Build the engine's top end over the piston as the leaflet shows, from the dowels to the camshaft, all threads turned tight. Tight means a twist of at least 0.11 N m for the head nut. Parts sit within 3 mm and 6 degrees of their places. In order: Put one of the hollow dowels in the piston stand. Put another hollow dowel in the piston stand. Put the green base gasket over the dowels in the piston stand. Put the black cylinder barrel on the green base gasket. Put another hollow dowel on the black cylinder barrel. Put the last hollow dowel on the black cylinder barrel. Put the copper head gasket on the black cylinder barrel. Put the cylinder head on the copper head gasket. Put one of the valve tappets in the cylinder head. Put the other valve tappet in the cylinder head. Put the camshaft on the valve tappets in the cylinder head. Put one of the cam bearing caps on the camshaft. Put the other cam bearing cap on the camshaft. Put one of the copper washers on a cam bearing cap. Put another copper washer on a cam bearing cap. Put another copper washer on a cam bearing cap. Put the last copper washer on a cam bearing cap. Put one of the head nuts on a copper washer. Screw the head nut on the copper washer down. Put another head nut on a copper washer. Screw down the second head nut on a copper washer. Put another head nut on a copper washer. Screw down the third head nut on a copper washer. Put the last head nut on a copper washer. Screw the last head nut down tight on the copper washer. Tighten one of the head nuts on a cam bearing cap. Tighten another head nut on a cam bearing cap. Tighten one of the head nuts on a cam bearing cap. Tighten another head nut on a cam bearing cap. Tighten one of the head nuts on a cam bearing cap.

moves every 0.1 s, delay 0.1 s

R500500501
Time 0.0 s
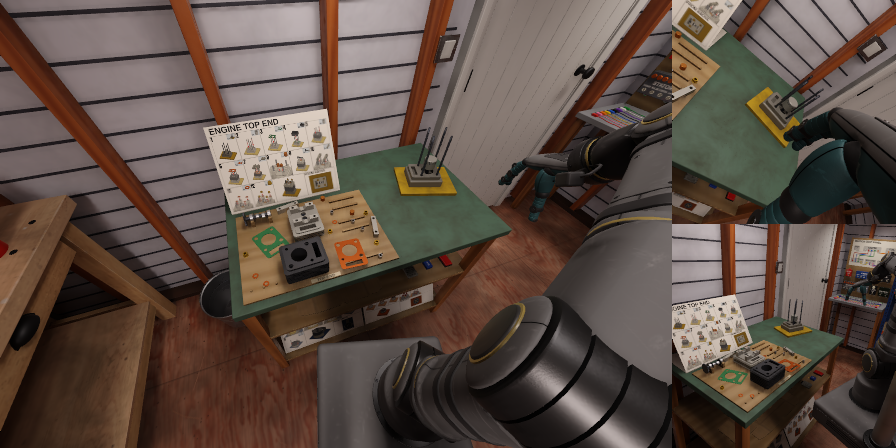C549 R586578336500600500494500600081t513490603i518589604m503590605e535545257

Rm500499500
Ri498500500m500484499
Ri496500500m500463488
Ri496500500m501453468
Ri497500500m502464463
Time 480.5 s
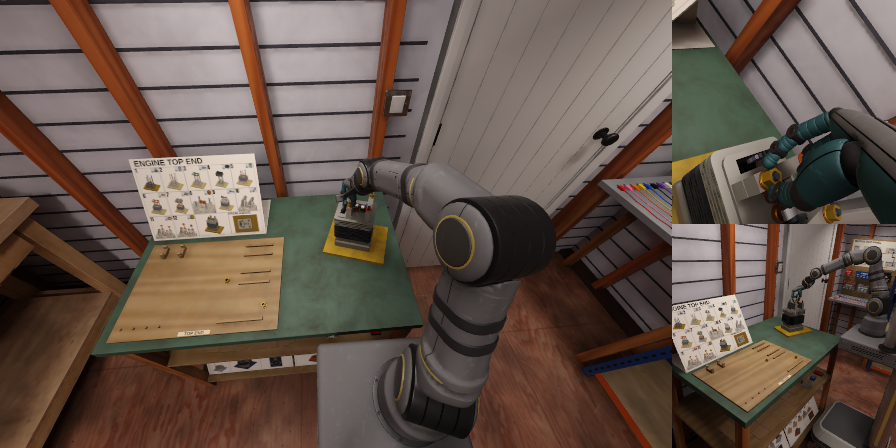C549 R511631383500600500472500596000t505530604i522545604m506538558e541552290

Rt512511498i496491497
Rt512511497
Rt510513496i497491496
Rt507514495i497491495
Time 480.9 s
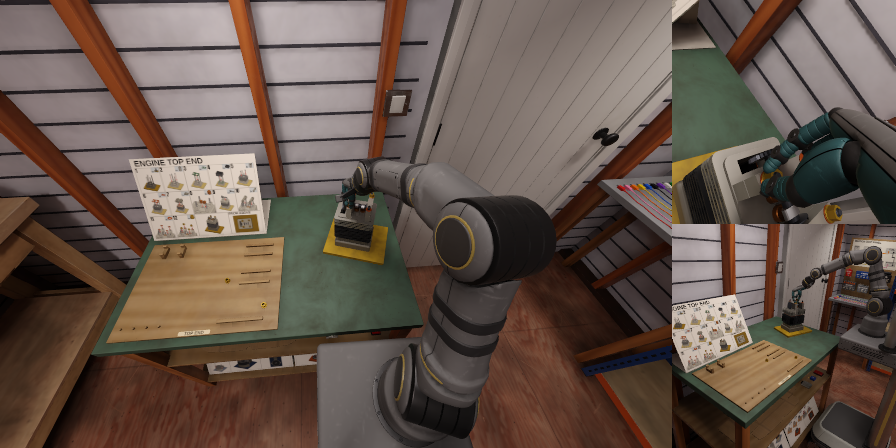C549 R511631383500600500472500596000t513529605i520543604m506538558e541552290

Rt505515494
Rt505515493i496490494
Rt504516493
Ri498489495
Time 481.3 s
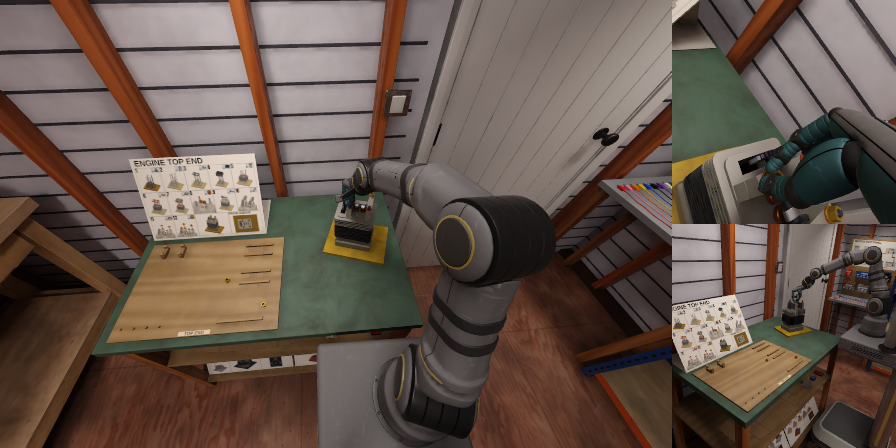C549 R511628380500600500471500596000t517532604i516545604m506538558e543549288

Rt500508496i501490496
Rt497487504i499507502
Rt497484503i499510501
Rt495485504
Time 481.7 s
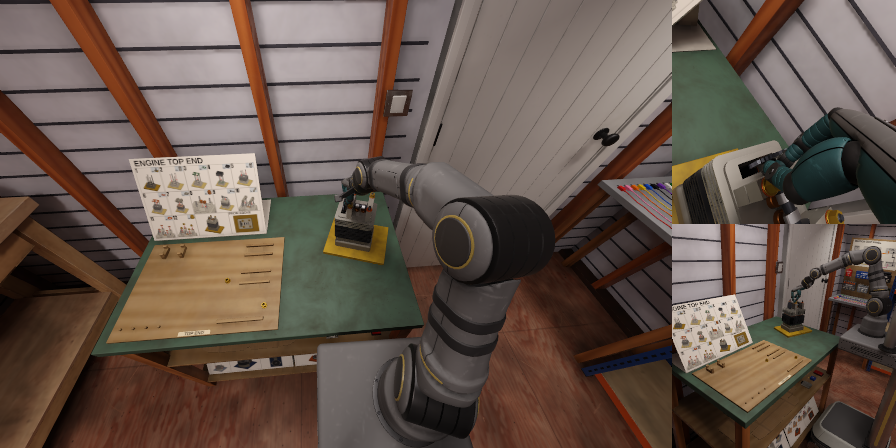C549 R512628381500600500471500596000t520538601i514546604m506538558e543549287

Rt491491501i503504500
Rt488499500i508500500
Rt488503500i510496500
Rt492505500i507495500
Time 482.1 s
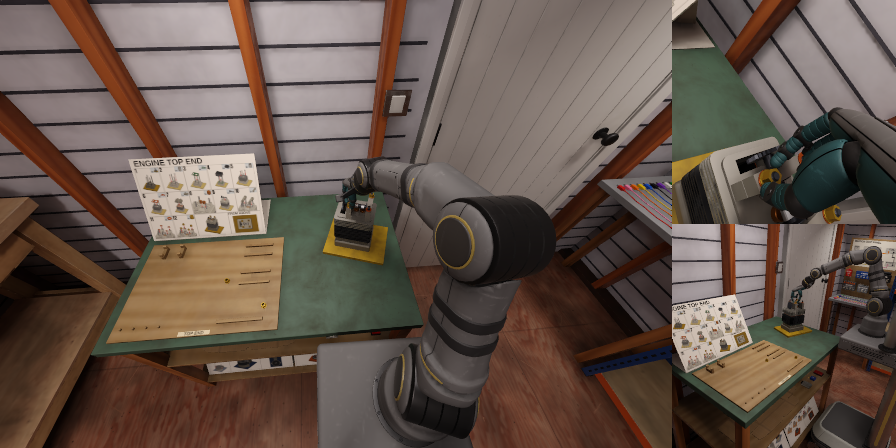C549 R511631383500600500472500596007t509526604i519552604m506538558e541552290

Rt500508500i501492499
Rt507512498i495488497
Rt511514497i494486495
Rt512510498i495491497
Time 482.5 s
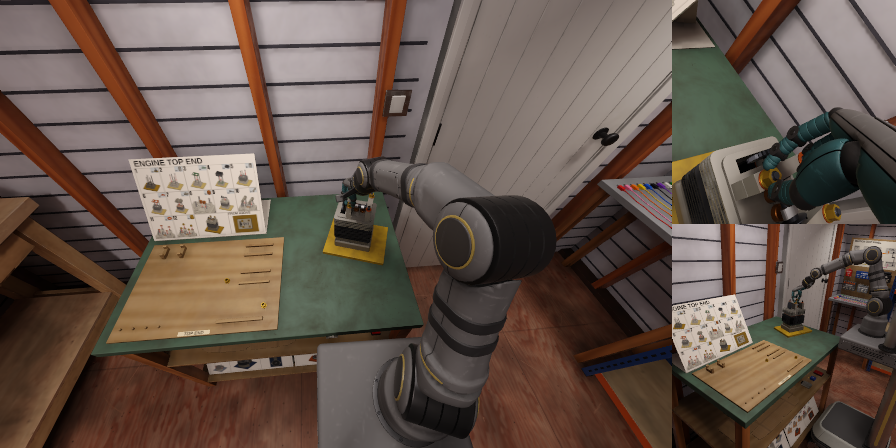C549 R511631383500600500472500596000t506531604i521545604m506538558e541552290

Rt512510497i496491496
Rt512512496
hold
Rt510515494i498488494
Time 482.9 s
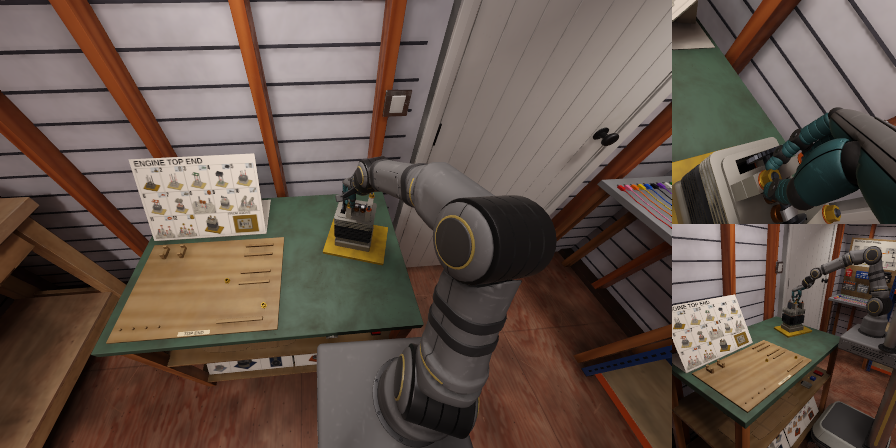C549 R511631383500600500472500596001t509529605i518547605m506538558e541552290

Rt509516494
Ri498487494
Rt508517494i499486494
hold
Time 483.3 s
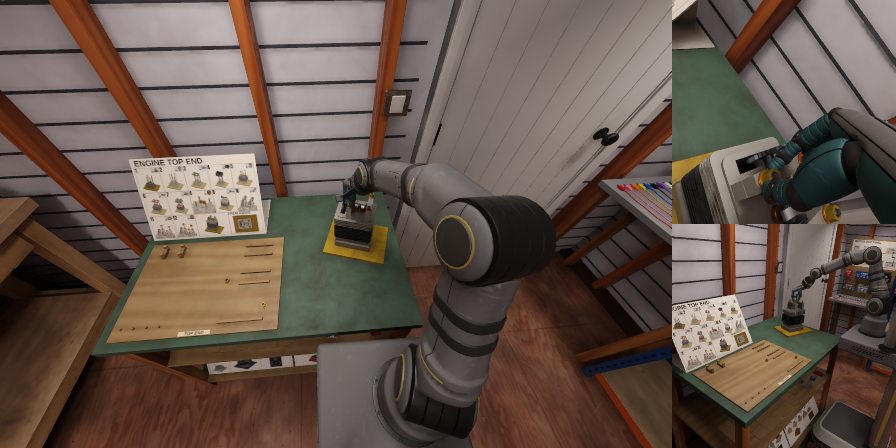C549 R511631383500600500472500596002t511528605i516548605m506538558e541552290

Rt504500499i498501500
Rt504497499i498504499
Rt503497499i498504499
Rt499498499i502503499
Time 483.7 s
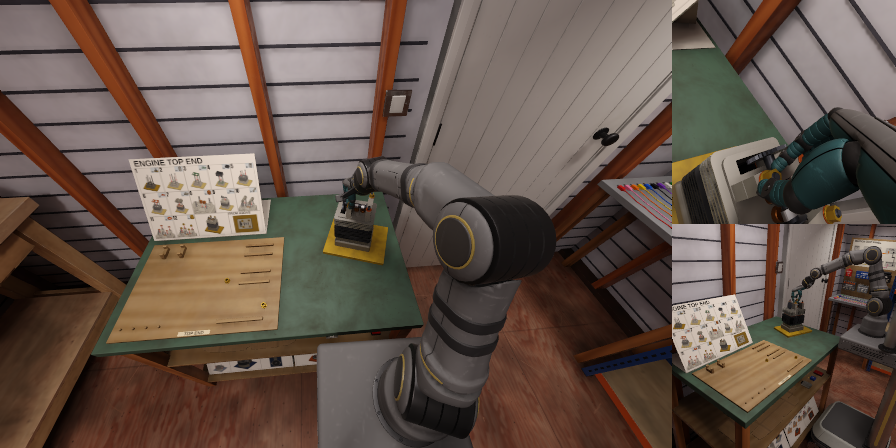C549 R511631383500600500472500596005t515526604i513551605m506538558e541552290

Rt492500500i506501500
Rt489503500i510498500
Rt490505500i509496500
Rt497507500i504494500
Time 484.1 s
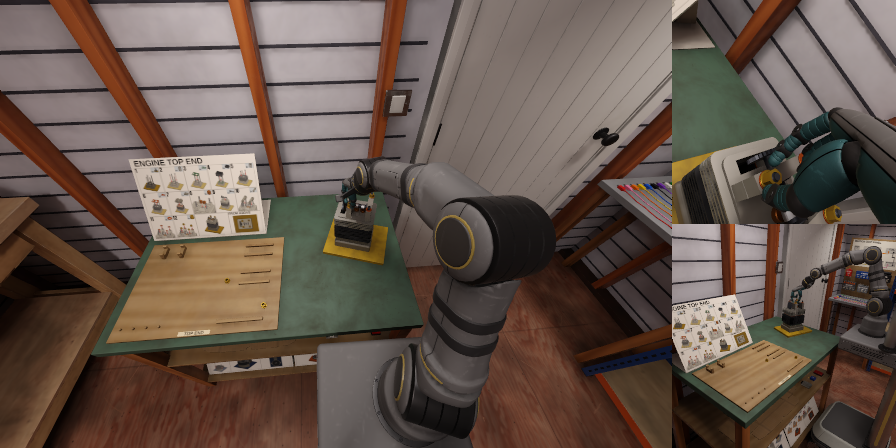C549 R511631383500600500472500596006t507526604i521551604m506538558e541552290

Rt504511499i497490498
Rt510514497i494486496
R500500501t513511497
Rt512511497i496491496
